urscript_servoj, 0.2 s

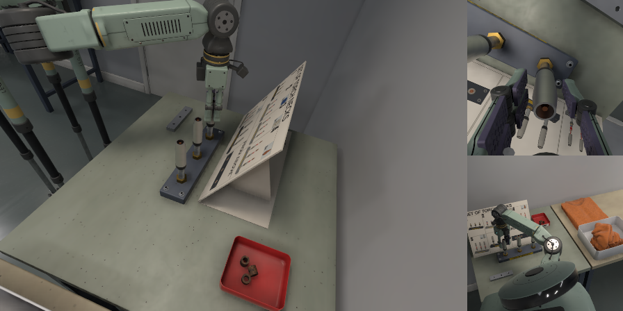R joints 32 111 -86 78 -70 98 11, 787 99 132, 0 0 -100, -62 79 0, 42. Torso joints 616. Base. Camera 1074 -384 526, -26 65 -71, 86 49 14
servoj([0.5537, 1.9419, -1.5029, 1.3684, -1.2170, 1.7082, 0.1852])
rq_move(166)
set_torso([0.616])
set_base([0.000, 0.000, 0.0000])

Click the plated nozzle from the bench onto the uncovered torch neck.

servoj([0.5399, 1.9746, -1.4818, 1.3230, -1.1949, 1.7490, 0.1685])
